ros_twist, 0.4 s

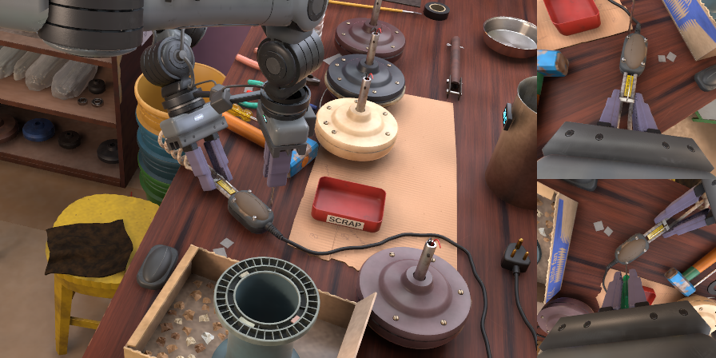R 537 46 109, 0 0 -100, -47 88 0, 13. L 432 100 21, 53 -36 -76, -56 -83 0, 25. Camera 642 -720 782, -11 74 -66, 97 23 9

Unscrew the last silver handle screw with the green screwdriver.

right_twist: {linear: {x: 0.000, y: 0.000, z: -0.012}, angular: {x: 0.00, y: 0.00, z: 1.17}}
right_gripper: {position: 0.000}
left_twist: {linear: {x: 0.000, y: 0.000, z: 0.000}, angular: {x: 0.00, y: 0.00, z: 0.00}}
left_gripper: {position: 0.000}
